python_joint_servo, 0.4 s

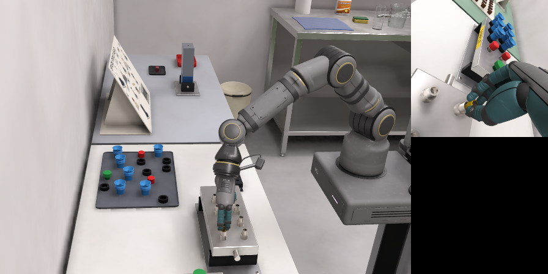R joints -24 40 -6 84 51 43 -86, 522 270 117, 0 1 -100, 31 95 1, 4, tips 12 31 104, 20 46 105, 5 49 105. Torso joints 547. Base. Camera 720 1181 812, -14 -88 -45, -99 13 5
arm.servo_j([-0.427, 0.693, -0.098, 1.467, 0.889, 0.744, -1.495])
arm.gripper.move(0.004)
arm.move_thumb(0.012, 0.031, 0.104)
arm.move_index(0.020, 0.046, 0.105)
arm.move_middle(0.005, 0.049, 0.105)
torso.move(0.547)
base.move(0.000, 0.000, 0.000)

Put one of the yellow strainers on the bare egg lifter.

arm.servo_j([-0.420, 0.704, -0.091, 1.476, 0.898, 0.730, -1.514])
arm.gripper.move(0.000)
arm.move_thumb(0.013, 0.044, 0.100)
arm.move_index(0.019, 0.041, 0.103)
arm.move_middle(0.005, 0.041, 0.102)
